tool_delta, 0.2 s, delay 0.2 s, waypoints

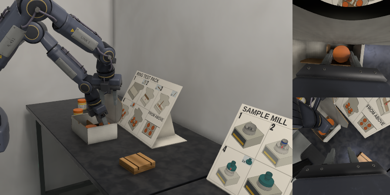R -144 367 1285, 4 94 34, 99 0 -13, 41. L -189 535 1451, 29 94 18, 53 0 -85, 51. Base. Camera 587, 1 26 97, 100 -2 0

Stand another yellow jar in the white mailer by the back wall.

R500501500500499500500 L499501500500499500511 B500500500
